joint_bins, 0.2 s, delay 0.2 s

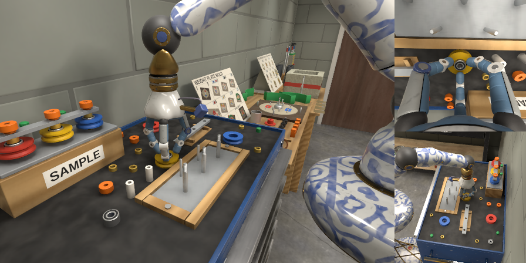R joints 1 38 34 90 -24 59 -22, 531 191 32, 0 0 -100, 48 88 0, 30, tips 0 -23 146, 19 11 146, -20 11 146. Torso joints 574. Base. Camera 234 569 295, 45 -79 -41, -87 -50 1

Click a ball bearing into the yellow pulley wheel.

128 127 128 127 129 130 127 59 128 128 128 128 128 128 128 128 128 128 128 128 128
